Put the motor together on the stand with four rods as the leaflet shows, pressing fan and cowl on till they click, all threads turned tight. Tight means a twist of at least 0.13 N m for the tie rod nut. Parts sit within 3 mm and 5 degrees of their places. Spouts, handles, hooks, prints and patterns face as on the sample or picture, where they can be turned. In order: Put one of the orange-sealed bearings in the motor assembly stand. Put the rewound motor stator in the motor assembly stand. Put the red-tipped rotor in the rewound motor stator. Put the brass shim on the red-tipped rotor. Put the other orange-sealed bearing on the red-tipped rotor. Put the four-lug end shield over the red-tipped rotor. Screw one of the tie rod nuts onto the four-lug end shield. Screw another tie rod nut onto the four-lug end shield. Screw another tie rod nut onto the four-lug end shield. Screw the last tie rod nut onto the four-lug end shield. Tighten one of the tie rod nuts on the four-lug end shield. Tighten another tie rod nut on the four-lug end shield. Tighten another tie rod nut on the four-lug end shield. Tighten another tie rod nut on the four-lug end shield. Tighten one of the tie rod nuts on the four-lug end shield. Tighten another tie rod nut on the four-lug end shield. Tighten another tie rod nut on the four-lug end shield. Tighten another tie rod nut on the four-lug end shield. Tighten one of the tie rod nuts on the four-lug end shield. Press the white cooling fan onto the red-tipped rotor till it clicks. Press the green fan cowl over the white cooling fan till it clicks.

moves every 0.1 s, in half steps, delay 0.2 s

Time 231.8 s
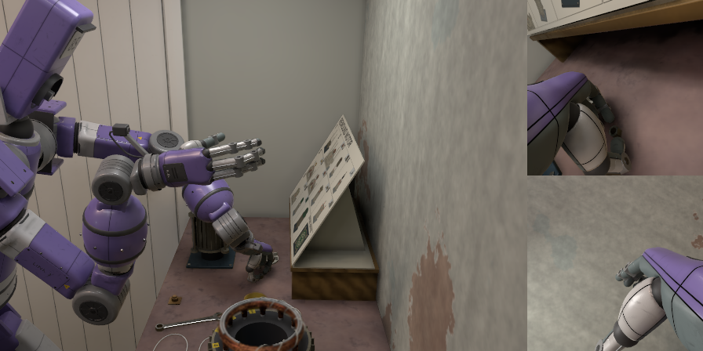C522 R485572464579483559559490420096t515488623i521606624m504606625r487607622e414655472 L494695552500600500443500418012t518473606i517434608m507457574r490460566e430613577

Lt499498500i500502500
Lt500495500i501505500
Lt500495500
Li501505500
Li500505500
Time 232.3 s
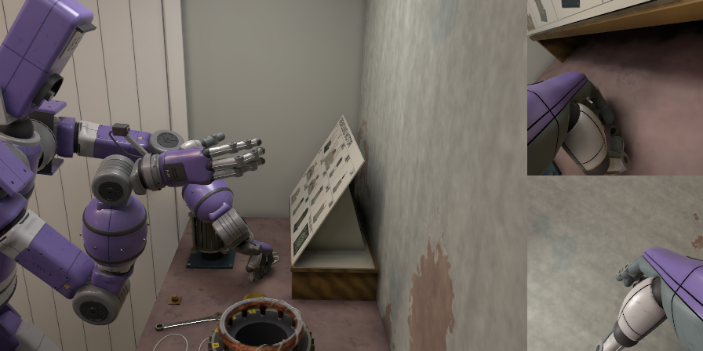C522 R485572464579482559559490420096t515488623i521606624m504606625r487607622e414655472 L494695552500600500443500418008t518470607i518437608m507457574r490460566e430613577

Lt500499500i500505500
Lt500498500i501505500
Lt500499500i500501500
Lt500499498i500502498
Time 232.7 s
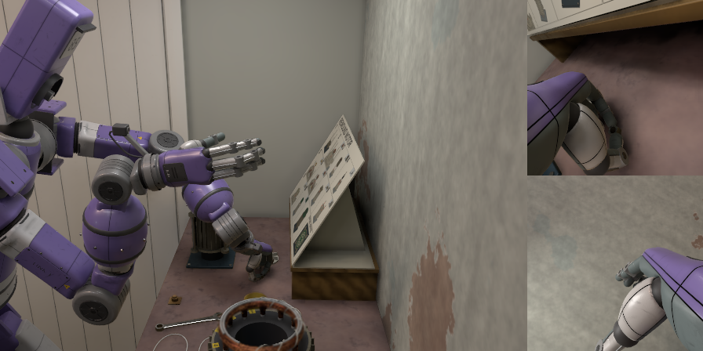C522 R485572464579483559559490420096t515488623i521606624m504606625r487607622e414655472 L494695552500600500443500418003t518467607i518442608m507457574r490460566e430613577

Lt501496497i501504497m500500497r500500497
Lt501494496i502506496
Lt500495498i501506497m500500497r500500497
Lt500494498i501507497m500500497r500500497
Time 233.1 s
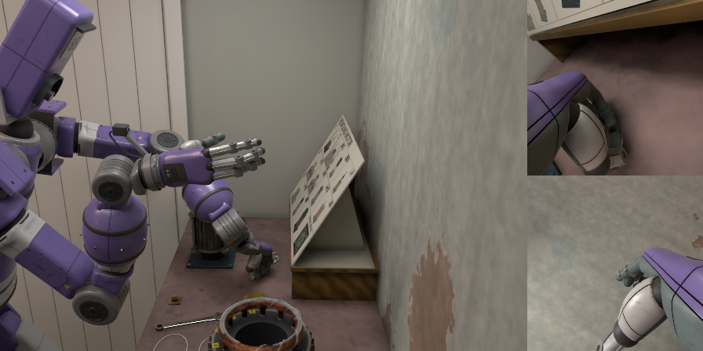C522 R485572464579483559559490420096t515488623i521606624m504606625r487607622e414655472 L494695552500600500443500418001t518466605i519443607m507457572r490460564e430613577

Lm500500497
Lm500500497r500500497
Lm500500497r500499497
L500494500
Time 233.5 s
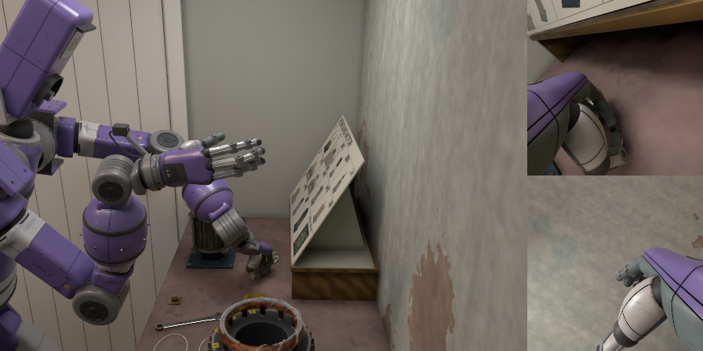C522 R485572464579482559559490420096t515488623i521606624m504606625r487607622e414655472 L494695552500600500443500418001t518466606i519443608m507457568r490460561e430613577

L500486500m500500497r500499498
L501470501500498500500
L501456501500496500500m500499498r500499498
L500434500500494500500
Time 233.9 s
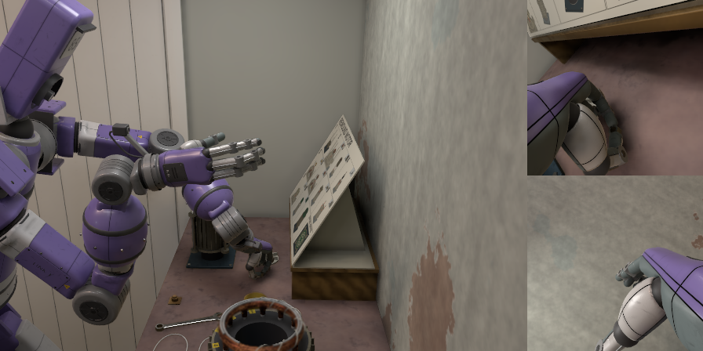C522 R485572464579482559559490420096t515488623i521606624m504606625r487607622e414655472 L494693552500600500443501418001t518466606i519443608m507456565r490459558e431612577

L499414499500490500500
L497398500501488501500m500499499r500499499e503440511
L491392503501486501500e500436511
L473390509501480501500e494436522
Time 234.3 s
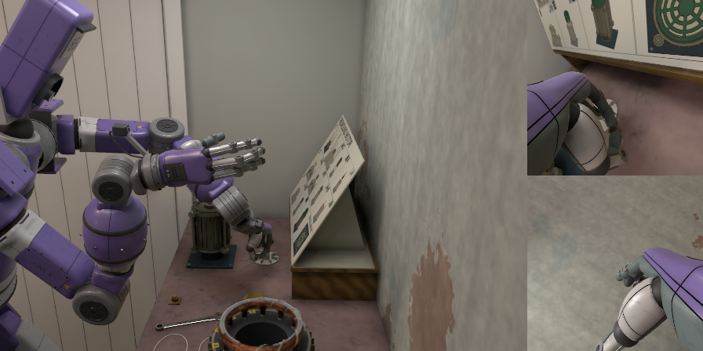C522 R485572464579482559559490420096t515488623i521606624m504606625r487607622e414655472 L494677552501600500448501415002t518466606i519443608m507456564r490458556e431605580

L450402517501476501500e489444532
L427422528501472501500e482454548
L413438533500470500500e476446550
L401456536501470501500e472432543
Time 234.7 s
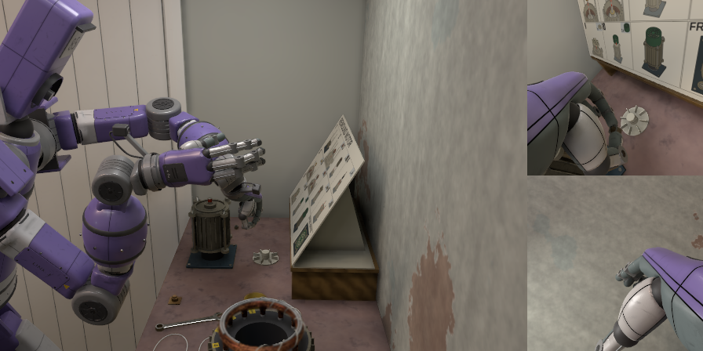C522 R485572464579482559559490420096t515488623i521606624m504606625r487607622e414655472 L487655554501600501461501408002t518466606i519443608m507455563r490457555e430591585

L397466537501470501500e469426535
Re500500500 L391474540501468501500e462424533
L394482540501468501500e464446534
L410494533501472504500e471476536
